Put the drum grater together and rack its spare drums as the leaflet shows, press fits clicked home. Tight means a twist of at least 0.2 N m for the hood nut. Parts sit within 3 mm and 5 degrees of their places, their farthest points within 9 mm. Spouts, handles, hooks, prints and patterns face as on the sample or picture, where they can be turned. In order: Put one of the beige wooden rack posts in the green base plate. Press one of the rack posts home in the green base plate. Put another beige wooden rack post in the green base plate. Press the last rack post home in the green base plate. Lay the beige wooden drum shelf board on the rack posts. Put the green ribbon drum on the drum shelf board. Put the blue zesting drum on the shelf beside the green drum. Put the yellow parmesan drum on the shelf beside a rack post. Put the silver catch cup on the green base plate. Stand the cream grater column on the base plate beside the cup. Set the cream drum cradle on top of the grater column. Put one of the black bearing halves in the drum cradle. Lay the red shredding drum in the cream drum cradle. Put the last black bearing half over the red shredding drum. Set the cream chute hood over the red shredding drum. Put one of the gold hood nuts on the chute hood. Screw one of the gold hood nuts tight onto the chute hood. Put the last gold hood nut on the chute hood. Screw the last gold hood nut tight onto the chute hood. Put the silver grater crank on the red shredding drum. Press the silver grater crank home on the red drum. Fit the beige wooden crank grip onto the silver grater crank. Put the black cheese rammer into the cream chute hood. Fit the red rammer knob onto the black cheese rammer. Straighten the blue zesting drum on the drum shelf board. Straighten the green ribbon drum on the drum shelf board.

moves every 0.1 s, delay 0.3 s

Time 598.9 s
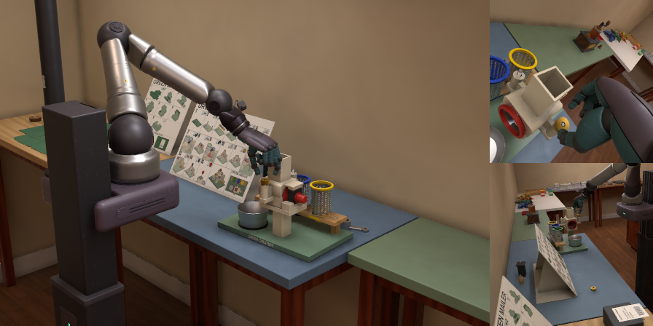C519 R515667695507600501595494468022t515521624i516573625m506543575r490540566l479539559e410576723

R500512498
R500508498
hold
hold
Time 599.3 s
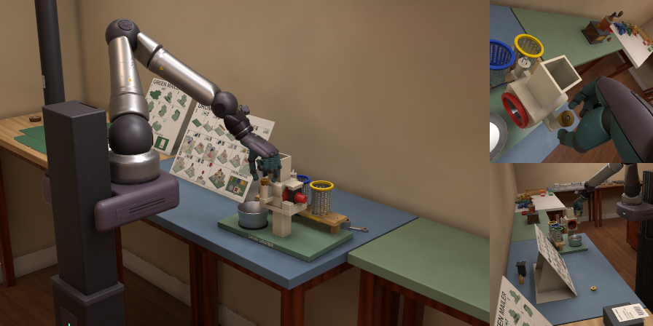C519 R514672695500600500595500470022t515521624i516573625m506543575r490540566l479539559e415575723

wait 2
R500500498500499500500t500504500i500497500m500500499r500500499
Rt500508499i500492499m500500497r500500498l500500499
Rt500501500i499500500m500501500r500500499l500500501
Rt500498500m500500501r500500501l500500501
